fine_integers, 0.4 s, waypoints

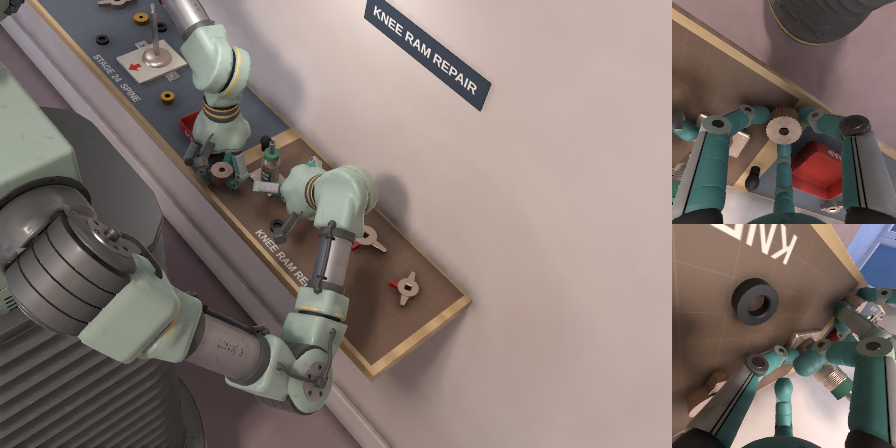R 481 -43 829, 9 68 -72, 8 72 69, 17, tips 0 11 140, 16 10 109, -16 9 109. L 417 52 836, 0 -1 -100, -89 46 0, 38, tips 0 27 146, 24 -13 146, -22 -13 145. Base. Camera -84 -648 1814, 48 40 -79, 75 -65 12
48055,-4265,82932,1687,28605,11458,1697,0,1149,13975,1647,979,10852,-1648,908,10874,41694,5222,83552,16306,-26838,87,3754,0,2734,14580,2377,-1332,14557,-2233,-1276,14531,0,0,0

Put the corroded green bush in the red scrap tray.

47882,-4256,80927,1760,28890,11087,3326,0,-3615,15741,1653,990,10910,-1660,908,10867,41860,5158,85386,16337,-26850,147,4332,0,2934,14628,2535,-1442,14608,-2578,-1497,14646,17,17,2
